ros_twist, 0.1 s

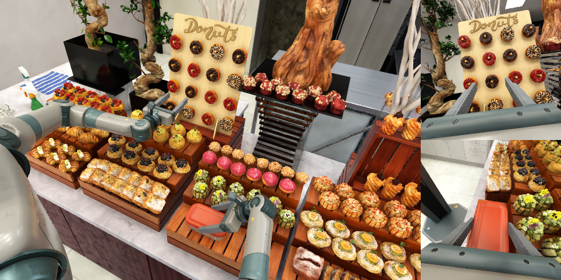R 584 -24 191, -31 63 -71, 90 44 1, 97. L 741 436 441, 90 44 4, 44 -90 0, 82. Camera 186 -477 1079, 50 59 -64, 79 -62 5

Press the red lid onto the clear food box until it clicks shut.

right_twist: {linear: {x: -0.019, y: 0.047, z: -0.006}, angular: {x: 0.00, y: 0.00, z: 0.00}}
right_gripper: {position: 0.084}
left_twist: {linear: {x: 0.000, y: 0.000, z: 0.000}, angular: {x: 0.00, y: 0.00, z: 0.00}}
left_gripper: {position: 0.082}
